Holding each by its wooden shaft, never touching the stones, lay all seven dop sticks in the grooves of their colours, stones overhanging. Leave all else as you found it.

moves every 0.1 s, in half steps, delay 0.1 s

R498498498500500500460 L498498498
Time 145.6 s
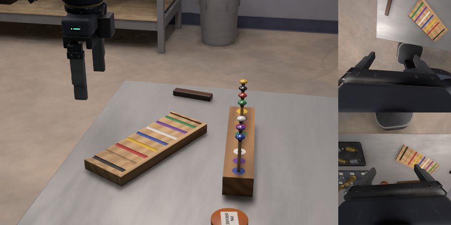C527 R465602468500600500512500599110e404508433 L465580559500600500487500401110e389504565

R506504497504506502460
R519510492511514507460
R534520488519526512500
R544524483524534515460
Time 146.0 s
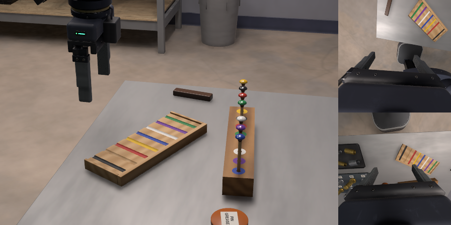C527 R469604467495600507522494597083e408511431 L465580559500600500487500401110e389504565

R553530482530542520460
R559532481534546522460 L496498500
R563534479536550522469
R567536478536550522500
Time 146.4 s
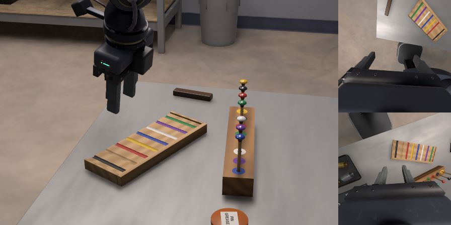C527 R481611463487593533554479581027e421521425 L465580559500600500487500401110e389504565

R567538478536550522500
R571540478536550522500
R571540480536550522500
R571540480536550522500
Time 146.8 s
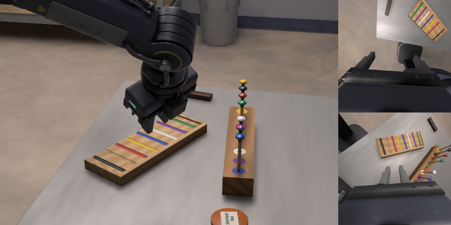C527 R496619459489580560582474550025e433538417 L465580559500600500487500401110e389504565

R569538482536550522500
R571538482536552522500
R566536484536550522500
R564536486536550522500
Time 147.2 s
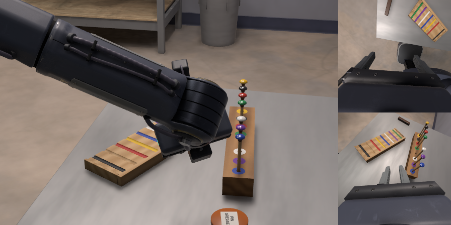C527 R511627455502561579598481512025e439556409 L465580559500600500487500401110e389504565

R558532487534548520500
R554530488530544518500
R546524489524534515500
R537520492517526510500
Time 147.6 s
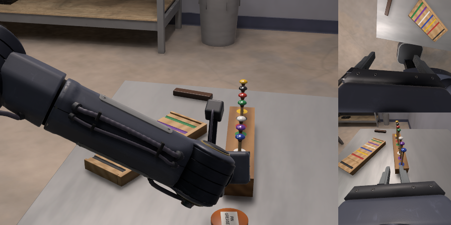C527 R522634452520544587598496479025e441570405 L465580559500600500487500401110e389504565

R525512495509516505500
R510502497504506502500
hold
hold
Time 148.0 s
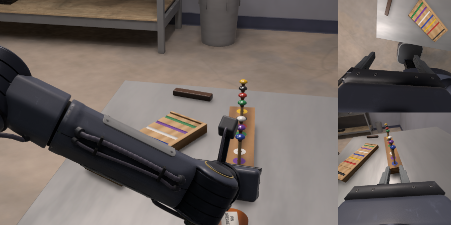C527 R526635451525541588596500473025e442575405 L465580559500600500487500401110e389504565

R496500502
hold
R499500506
R506506531
R513512556
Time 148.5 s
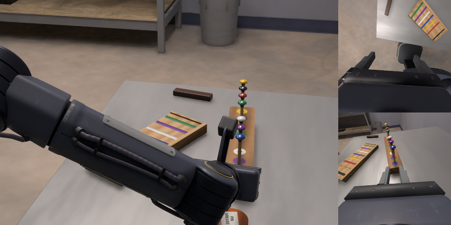C527 R526636452525541588596500473025e442575406 L465580559500600500487500401110e389504565

R514512564
R512508552
R508502533
R504500519
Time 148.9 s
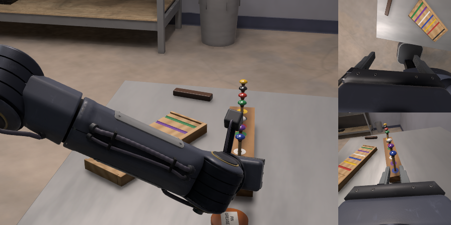C527 R529638464525541588596500473025e445579413 L465580559500600500487500401110e389504565

hold
hold
hold
hold
hold
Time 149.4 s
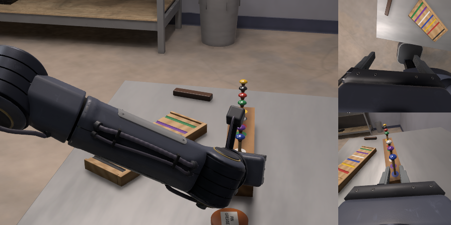C527 R530638466525541588596500473025e445579414 L465580559500600500487500401110e389504565

R496496500
R494496499
hold
hold
R498498500500500500475
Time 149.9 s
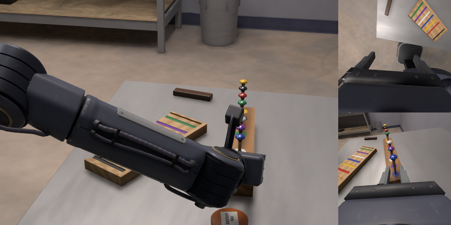C527 R530638465525541588596500473025e445578413 L465580559500600500487500401110e389504565

hold
hold
hold
hold
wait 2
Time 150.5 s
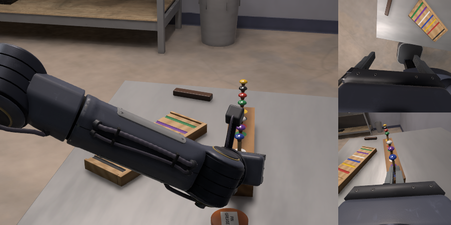C527 R530638465525541588596500473005e445578413 L465580559500600500487500401110e389504565

R496486500
R496468500
R498452500
R498444500
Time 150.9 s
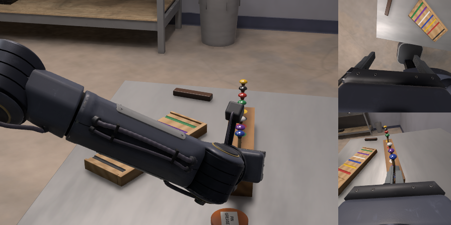C527 R530634465525541588596500472004e444574412 L465580559500600500487500401110e389504565

R488450503494496497500
R473462507485490494500
R460474517473482491500
R452486526459476487500
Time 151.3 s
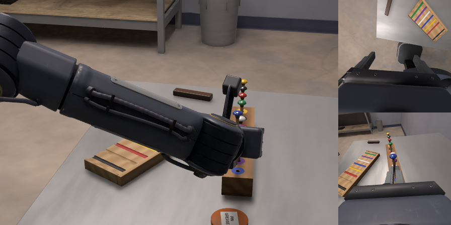C527 R526625466522547586597495477004e442561413 L465580559500600500487500401110e389504565

R449496536452470484500
R446504544446466483500
R444512550444466483500
R441516553444466483500
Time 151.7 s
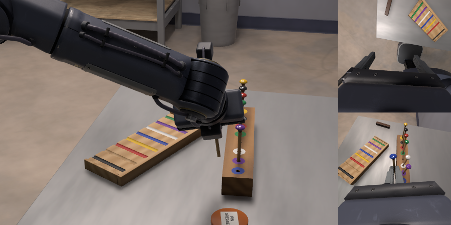C527 R516625475512572568598481503004e439545426 L465580559500600500487500401110e389504565

R441518555444466481500
R441520557444466481500
R440524561442466481500
R442524560444468483500
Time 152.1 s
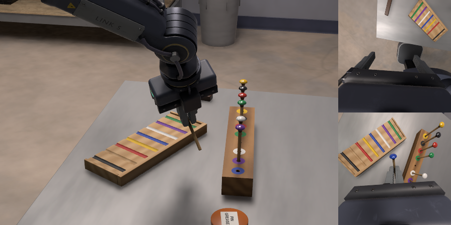C527 R504630487510592537590476536004e433535448 L465580559500600500487500401110e389504565

R442526562442466483500
R445526558444466481500
R449524556448468482500
R454522551454472484500
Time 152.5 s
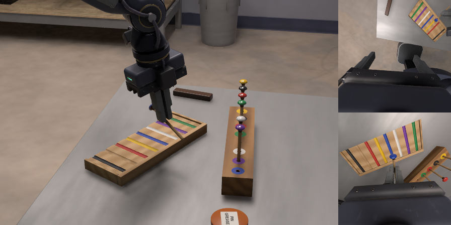C527 R493635499518598501575486564004e421534475 L465580559500600500487500401110e389504565

R458520545461478487500
R467516536471484490500
R477510521482490496500
R487504508
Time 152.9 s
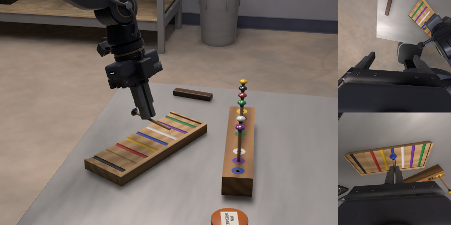C527 R486639509527594479564499577004e412540491 L465580559500600500487500401110e389504565

hold
hold
R498502500
R498514500
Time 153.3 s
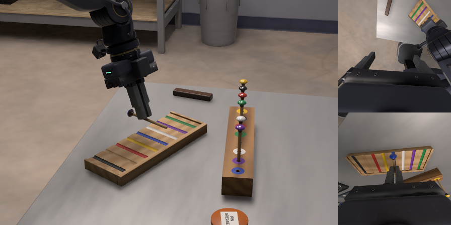C527 R485640509527594478564500577004e412540491 L465580559500600500487500401110e389504565

R498528498
R498534496
R498532498500498498500
R496526498
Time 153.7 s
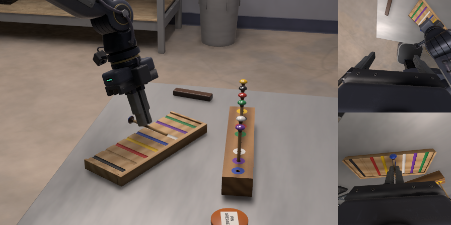C527 R485645509527594478564500577004e414544493 L465580559500600500487500401110e389504565

R498518498
R503512494
R507506493
R505502495
